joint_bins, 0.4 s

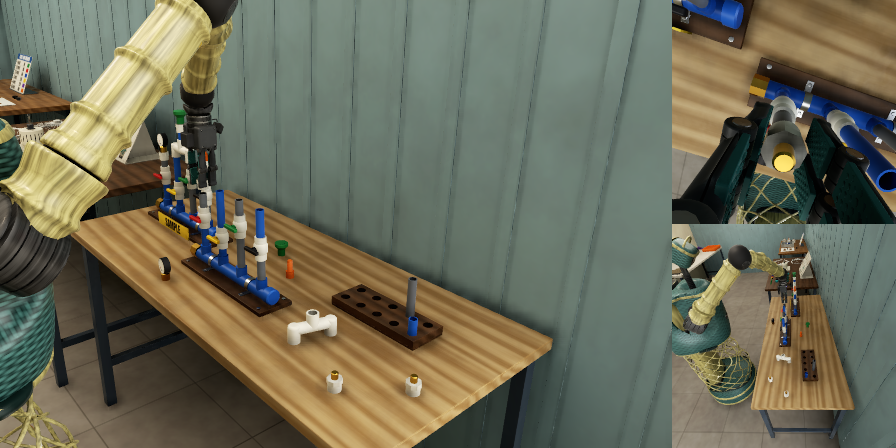R joints 136 4 46 96 -39 -58 66, 699 112 260, 1 0 -100, -14 -99 0, 30. Torso joints 539. Base. Camera -258 -1084 720, 74 57 -36, 62 -78 3

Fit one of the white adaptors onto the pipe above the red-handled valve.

126 126 125 131 127 134 129 0 128 128 128 128
